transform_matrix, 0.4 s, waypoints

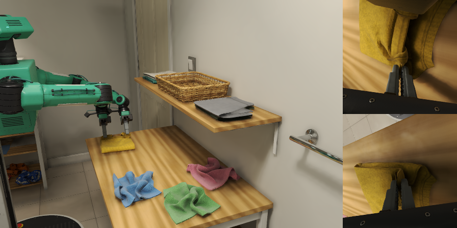R 463 145 43, -3 -52 -86, 6 85 -52, 7. L 595 146 42, -3 -61 -79, 4 79 -61, 5. Base. Camera 290 -1516 679, 32 90 -30, 94 -34 -2
right matrix: -0.998 0.060 -0.028 0.463 0.066 0.854 -0.516 0.145 -0.007 -0.516 -0.856 0.043; gripper: 0.007
left matrix: -0.999 0.038 -0.033 0.595 0.050 0.788 -0.614 0.146 0.003 -0.615 -0.789 0.042; gripper: 0.005
base: 0.000 0.000 0.000

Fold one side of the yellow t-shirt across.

right matrix: -0.998 0.059 -0.026 0.463 0.064 0.856 -0.513 0.145 -0.008 -0.514 -0.858 0.040
left matrix: -0.999 0.037 -0.033 0.594 0.050 0.789 -0.613 0.147 0.003 -0.613 -0.790 0.038; gripper: 0.007
